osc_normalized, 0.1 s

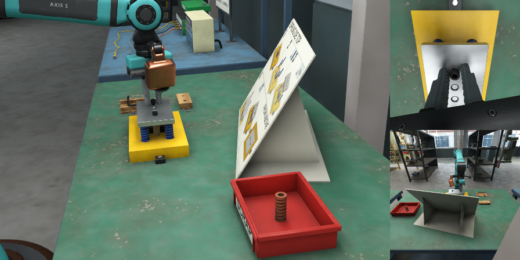R 566 -205 96, 0 0 -100, 98 -19 0, 19. Camera 99 -1221 465, 46 80 -38, 85 -52 -6

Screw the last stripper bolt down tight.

[0.000, 0.000, 0.000, 0.000, -0.005, 0.332, 0.66]
